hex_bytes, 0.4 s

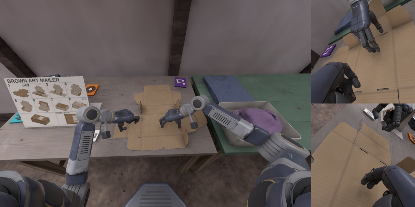R 90 586 344, 0 100 1, -99 0 12, 83, tips 15 -3 125, 23 96 125, 6 96 125, -10 41 65, -22 40 58. L -136 543 318, 11 99 7, -85 13 -51, 28, tips 16 -17 107, 16 -77 107, 6 -43 74, -10 -40 66, -21 -39 59. Base. Head 0 48. Camera 623, 0 75 67, 100 0 0

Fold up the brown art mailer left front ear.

A9179891480080080021F8008008008008008008008008008008008007FD7F280D9589B9B0C7CF831955B4C800800800800800800800800800800800800800800800800800800800800
